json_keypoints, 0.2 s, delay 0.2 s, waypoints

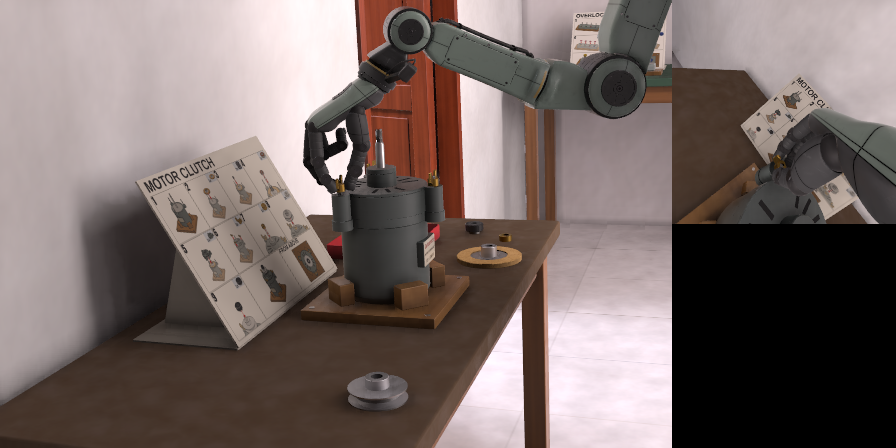R 494 413 230, 0 0 -100, 76 64 0, 8, tips 19 42 149, 30 69 150, 8 68 149, -13 50 69. Camera -480 1599 539, 62 -75 -24, -78 -63 -7
{"arm": {"points": [494.1, 413.3, 349.8, 483.1, 404.3, 229.9, 504.5, 422.3, 229.8], "thumb": [18.8, 41.7, 148.6], "index": [30.3, 69.4, 150.0], "middle": [7.7, 68.3, 149.2], "ring": [-13.4, 49.7, 69.0]}}

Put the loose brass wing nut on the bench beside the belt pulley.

{"arm": {"points": [494.1, 412.6, 353.8, 486.2, 406.7, 233.8, 501.6, 419.5, 233.9], "thumb": [20.4, 55.0, 144.7], "index": [29.2, 62.4, 148.0], "middle": [7.2, 63.1, 146.8], "ring": [-13.4, 51.2, 68.0]}}
